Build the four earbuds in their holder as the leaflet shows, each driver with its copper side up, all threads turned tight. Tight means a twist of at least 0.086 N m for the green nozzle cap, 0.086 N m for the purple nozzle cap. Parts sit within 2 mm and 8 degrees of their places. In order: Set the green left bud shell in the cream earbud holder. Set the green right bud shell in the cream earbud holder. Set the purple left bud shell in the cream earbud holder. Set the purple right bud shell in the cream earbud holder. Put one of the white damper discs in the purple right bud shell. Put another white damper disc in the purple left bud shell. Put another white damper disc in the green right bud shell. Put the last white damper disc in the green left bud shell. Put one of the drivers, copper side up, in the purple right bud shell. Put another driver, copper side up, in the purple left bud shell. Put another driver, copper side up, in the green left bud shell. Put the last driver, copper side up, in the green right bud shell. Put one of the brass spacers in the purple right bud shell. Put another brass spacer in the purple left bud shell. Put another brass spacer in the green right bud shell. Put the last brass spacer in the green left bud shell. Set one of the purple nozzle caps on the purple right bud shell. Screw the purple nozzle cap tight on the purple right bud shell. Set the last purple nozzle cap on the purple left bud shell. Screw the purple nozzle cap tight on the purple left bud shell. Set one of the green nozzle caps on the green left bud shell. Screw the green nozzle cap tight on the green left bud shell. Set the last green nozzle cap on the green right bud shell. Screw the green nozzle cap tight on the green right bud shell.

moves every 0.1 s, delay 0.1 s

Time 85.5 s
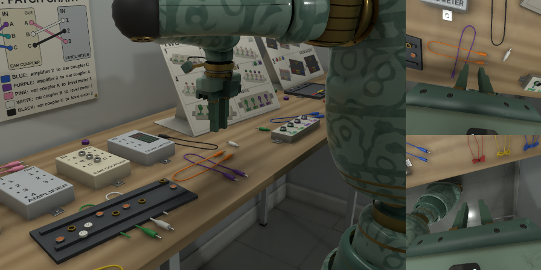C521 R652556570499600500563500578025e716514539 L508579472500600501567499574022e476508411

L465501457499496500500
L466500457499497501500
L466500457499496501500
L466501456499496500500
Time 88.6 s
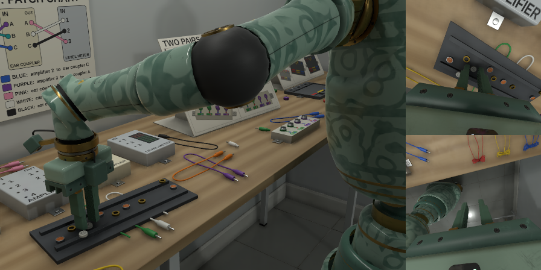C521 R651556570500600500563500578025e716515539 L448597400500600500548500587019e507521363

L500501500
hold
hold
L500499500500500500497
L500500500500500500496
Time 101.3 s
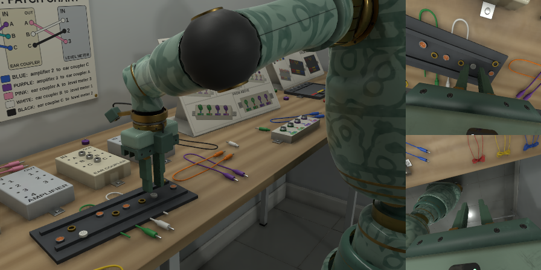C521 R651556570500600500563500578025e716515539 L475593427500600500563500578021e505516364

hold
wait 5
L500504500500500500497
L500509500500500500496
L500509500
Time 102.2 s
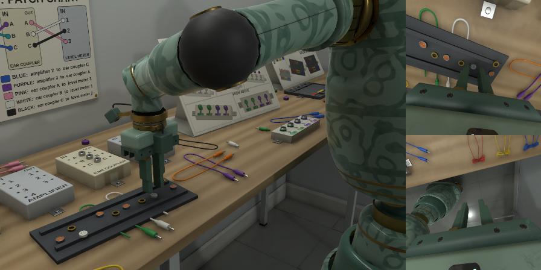C521 R652556570500600500563500578025e716515539 L474594427500600500563500578018e504516365

L500506500
L500503500
hold
hold
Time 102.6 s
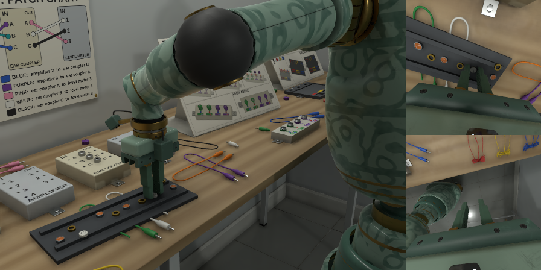C521 R652556570500600500563500578025e716515539 L474597427500600500563500578017e503516366

L500500500501500501497
L500500499501500501496
L501499499500500500500
hold
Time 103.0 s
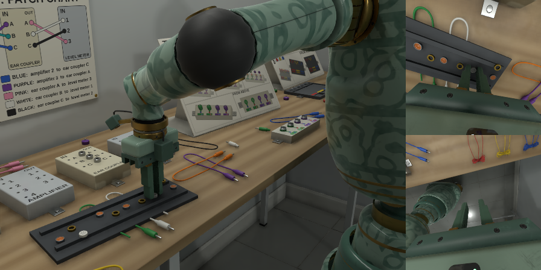C521 R652556570500600500563500578025e716515539 L474597427500600500563500578014e503516365

hold
L500500500500500500497
L500500500500500500496
L500500500500500500509
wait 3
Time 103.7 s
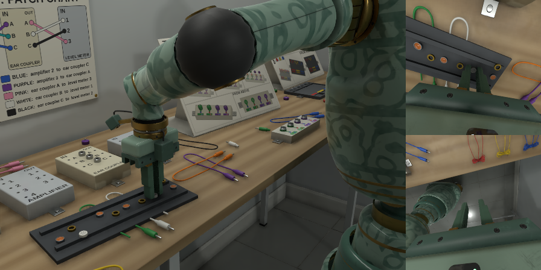C521 R652556570500600500563500578025e716515539 L474597427500600500563500578013e503516365

hold
L500487500
L501473501e507500495
L504466508e502500498
Re500498501 L508464518e494496504
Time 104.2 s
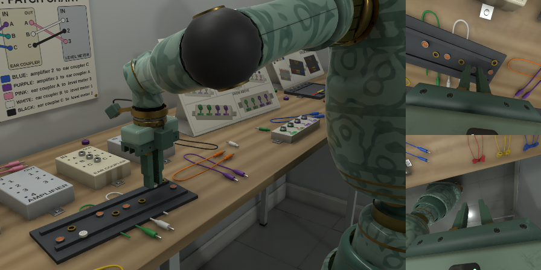C521 R652556570500600500563500578025e716514539 L475589428499600500563500578013e505516364

L514473532e481493515
L521484543e470493525
L526493547e467493532
L530498545
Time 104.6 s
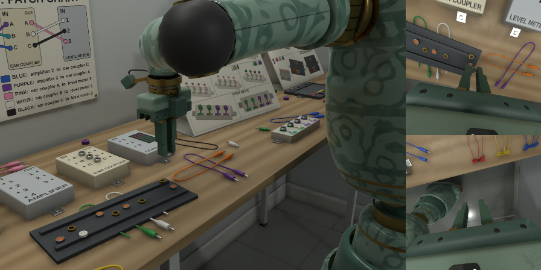C521 R651556570500600500563500578025e716514539 L484579445499600499563501578013e494513374

L533499544
L535500543
L537500541
L538500540
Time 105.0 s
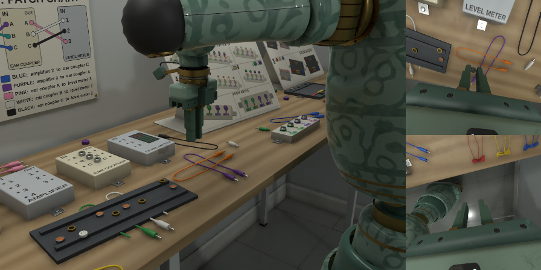C521 R652556570500600500563500578025e716514539 L497579461500600499563501578013e484511389

L539499539
L539499539501500500500e485493564
L540500539e491492568
L540500538
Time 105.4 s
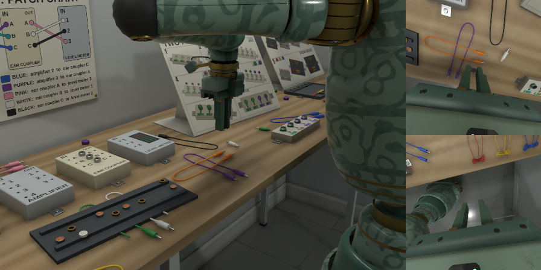C521 R652556570500600500563500578025e716514539 L514579478499600499563501578013e475508416

L541500538
L541499537
L541499537
L541500538
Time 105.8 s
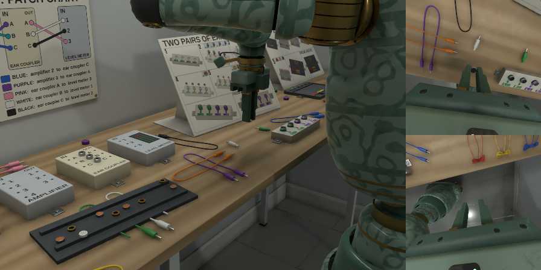C521 R652556570500600500563500578025e716514539 L532579493499600499563501578013e477506446

L541500538
L541500537
L541502537
L540505536
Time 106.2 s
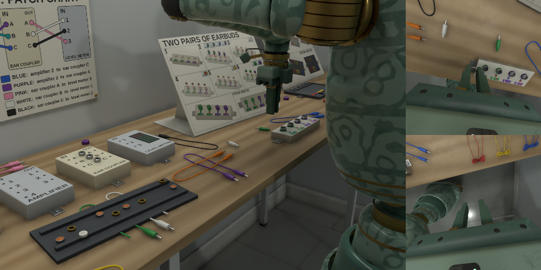C521 R652556570500600500563500578025e716514539 L550580509499600499563501578013e489505471

L534511531
L526516524e524518523
L515520514
L506521506
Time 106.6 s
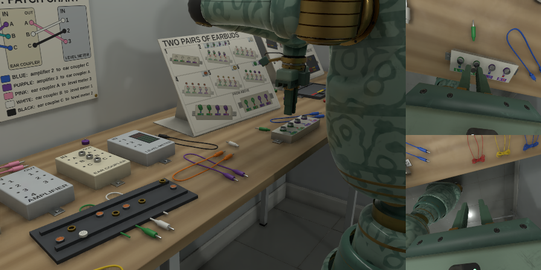C521 R652556570500600500563500578025e716514539 L563585521500600499563501578013e503509486

L502514501
L500504500501500500500
hold
hold
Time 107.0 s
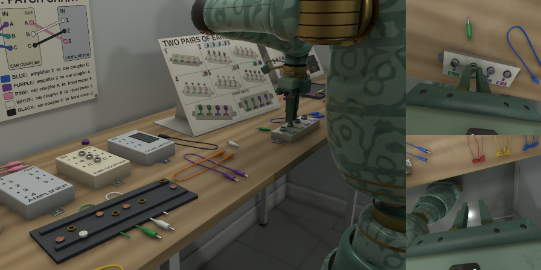C521 R652556570500600500563500578025e716514539 L564590522500600500563500578013e504514487

L500500500
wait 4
L500500499
L500502499
L500503499
L500504499
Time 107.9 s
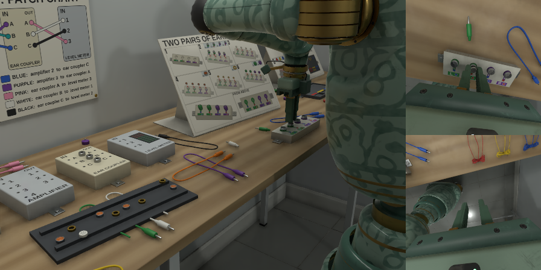C521 R652556570500600500563500578025e716514539 L564590522500600500563500578013e504514487

hold
hold
hold
hold
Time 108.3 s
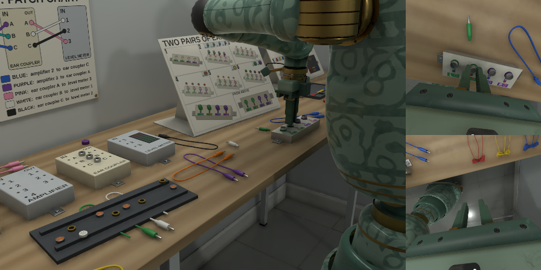C521 R652556570500600500563500578025e716514539 L564592522500600500563500578013e504515487

hold
L500500500500500500510
hold
hold
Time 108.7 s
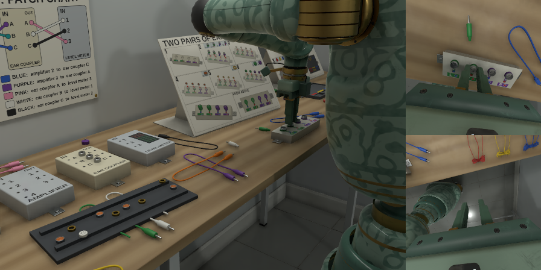C521 R652556570500600500563500578025e716514539 L564592522500600500563500578023e504515487

hold
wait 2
L499487499500500500497
L495474496500500500497
L483473487
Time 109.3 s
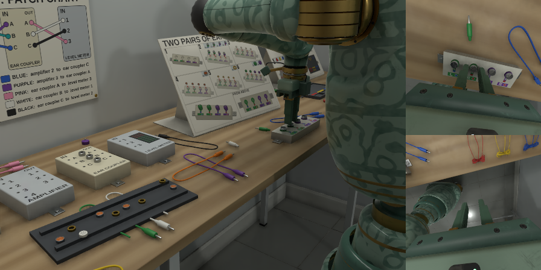C521 R652556570500600500563500578025e716514539 L564589522500600500563500578020e504513487

L470478478
L461486471
L456493468e464497455
L455497467e465502450
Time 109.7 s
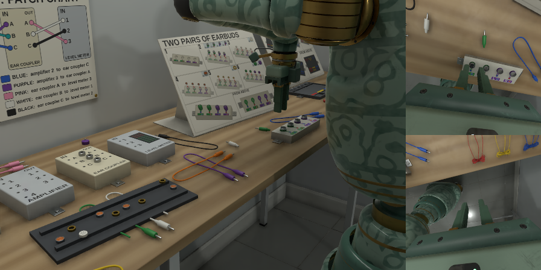C521 R652556570499600500563500578025e716514539 L552580514500600500563500578020e493505476

L454500466
L455500465
L456500464
L457501462499500500500
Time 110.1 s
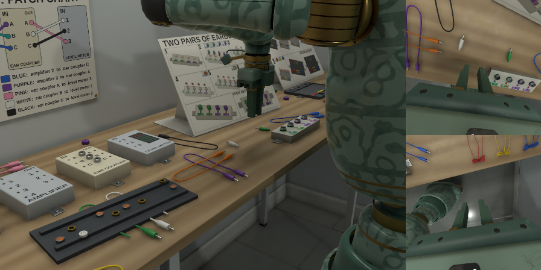C521 R652556570499600500563500578025e716514539 L532579500500600501563499578020e479506453

L458501461
L460500460
L461500458
L462500457
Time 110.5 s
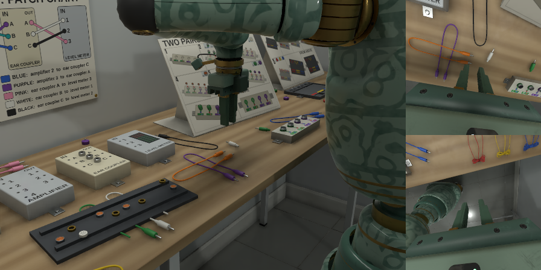C521 R651556570499600500563500578025e716514539 L514579484500600501563499578020e474507425

L463501456
L465501455
L466500454
L466500453499500500500
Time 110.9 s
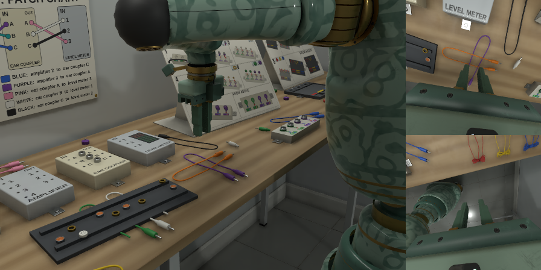C521 R652556570499600500563500578025e716514539 L496579463500600501563499578020e483511389

L467501452
L469501451
L469500451
L470500451e531507470
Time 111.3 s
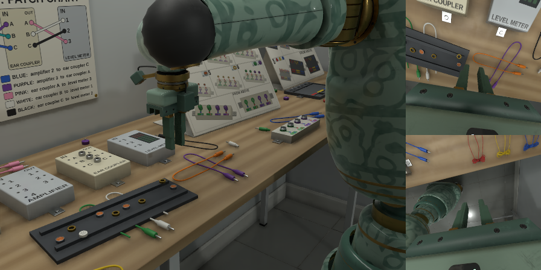C521 R652556570499600500563500578025e716514539 L483579445500600501563499578020e494512374

L470500451e529509476
L471501451e525507482
L471501450e522505485
L470500450e518506489
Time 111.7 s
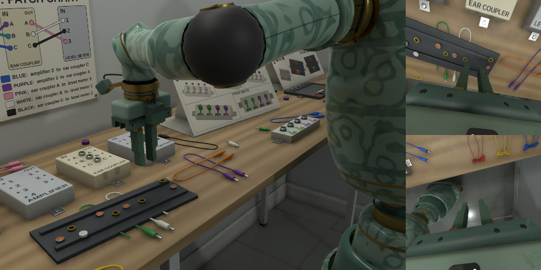C521 R652556570499600500563500578025e716514539 L470579425500600501563499578020e507515363

L470501451499500500500e514507492
L471505451e508508496
L472509453e504506498
L477517461e501505499
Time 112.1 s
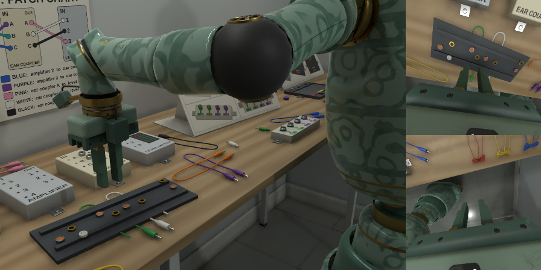C521 R652556570500600500563500578025e716514539 L456580404501600501563499577020e513518359

L484524470e499509503
L491526483
L496523493
L499513498
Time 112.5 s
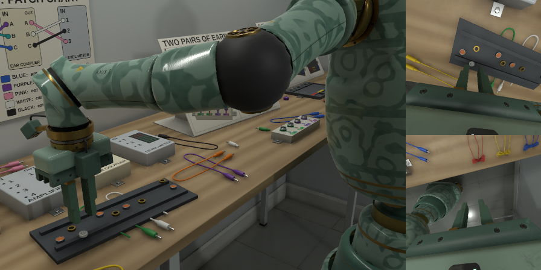C521 R651556570500600500563500578025e716514539 L449589392501600501563499578020e513522360

L500504499
hold
hold
hold
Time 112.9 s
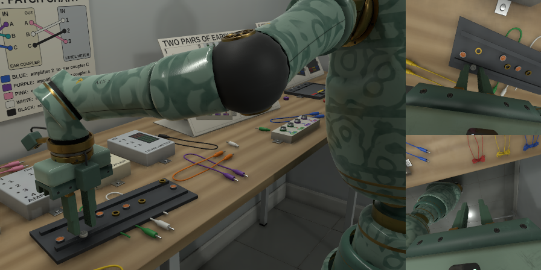C521 R652556570500600500563500578025e716514539 L449593391500600500563500578020e512522360

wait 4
L500502500500500500497
L500504500500500500496
L500505500
L500505500
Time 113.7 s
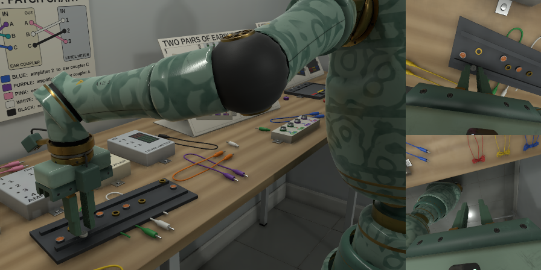C521 R652556570500600500563500578025e716514539 L448594391500600500563500578016e512522360

L500503500
hold
hold
L501500500500500500497
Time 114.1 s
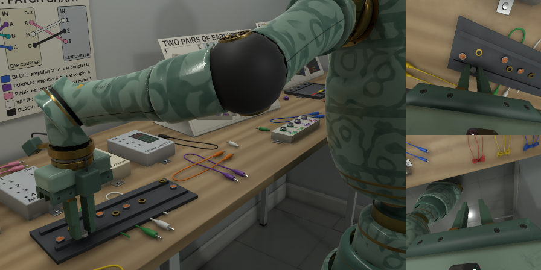C521 R652556570500600500563500578025e716514539 L448595391500600500563500578016e512522360

L500500500500500500496
hold
hold
hold
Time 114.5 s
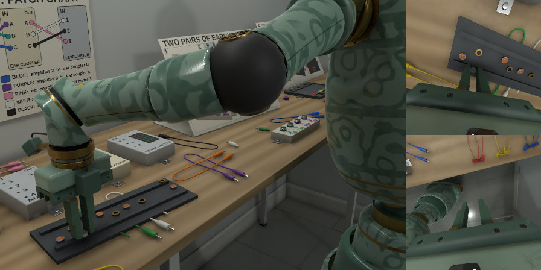C521 R652556570500600500563500578025e716514539 L448595391500600500563500578014e512522360

hold
L501487500
L502475502e504497497
L507470510500501500500e504494496
L512469522500502500500e501493497
